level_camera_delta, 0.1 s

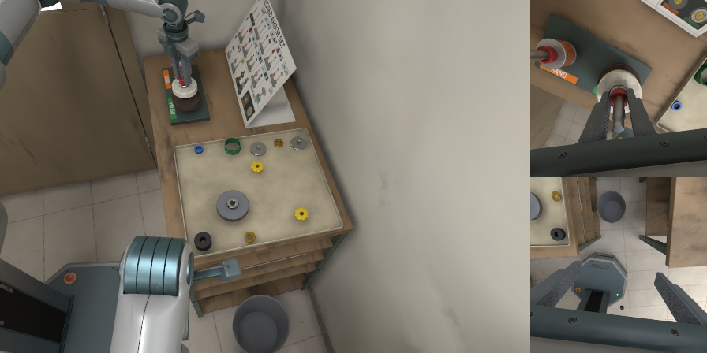R -92 678 121, 0 100 0, 7 0 -100, 128. L -201 862 888, 0 100 0, 78 0 -63, 28. Base. Camera 1020, 7 85 51, 100 -8 0

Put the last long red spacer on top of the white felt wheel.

R500500500 L500500501500500500515 B500500500
